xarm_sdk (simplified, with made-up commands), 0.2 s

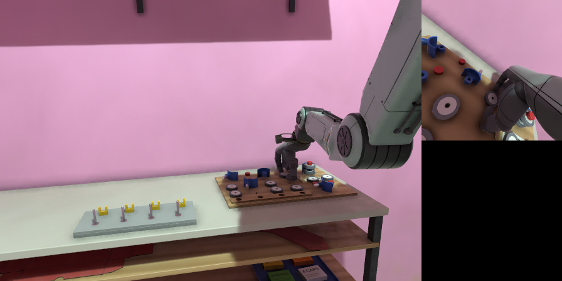R 38 -672 7, 0 -2 -100, 7 -100 2, 28, tips 22 24 129, 22 89 130, 8 52 89, -13 48 79. Base. Camera 385 254 378, -9 -97 -23, -99 10 -4
arm.set_servo_cartesian([38.0, -672.5, 7.2, 179.0, 0.0, 3.7])
arm.set_gripper_position(205)
arm.move_thumb(21.7, 23.7, 128.5)
arm.move_index(22.1, 89.1, 130.4)
arm.move_middle(7.9, 52.2, 89.4)
arm.move_ring(-13.1, 48.3, 79.3)
base.move(0.0, 0.0, 0.0)

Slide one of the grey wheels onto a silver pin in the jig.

arm.set_servo_cartesian([38.0, -672.3, 5.0, 179.0, 0.0, 3.7])
arm.set_gripper_position(208)
arm.move_thumb(21.6, 23.3, 129.3)
arm.move_index(22.0, 89.4, 130.6)
arm.move_middle(8.0, 52.2, 89.6)
arm.move_ring(-13.1, 48.3, 79.4)
